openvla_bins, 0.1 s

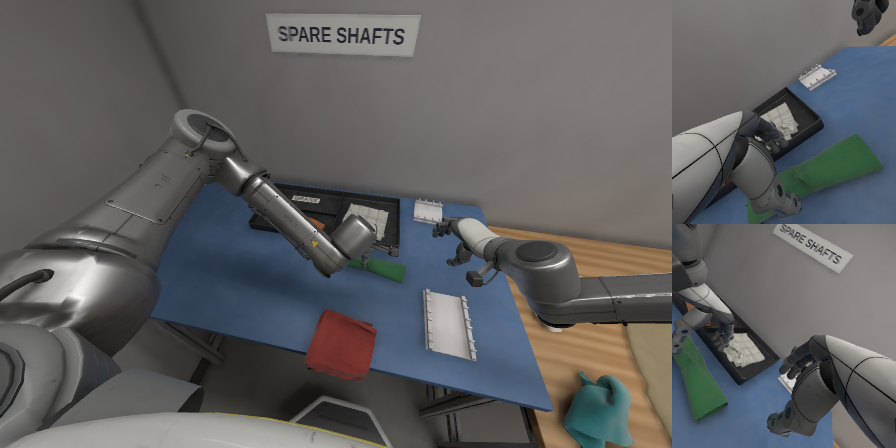R 282 60 583, -5 41 91, -16 -90 40, 60, tips 12 13 134, 25 89 135, 7 89 136, -11 90 132. L 97 86 691, 8 67 74, -25 73 -64, 71, tips 11 -7 134, 25 -94 135, 6 -94 135, -12 -95 131. Base. Head 12 46. Camera 635, 0 -69 -72

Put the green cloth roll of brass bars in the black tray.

128 128 128 128 128 128 149 128 128 128 128 128 128 128 128 128 128 128 128 130 128 128 128 128 128 174 128 128 128 128 128 128 128 128 128 128 128 128 128 130 128 128 128
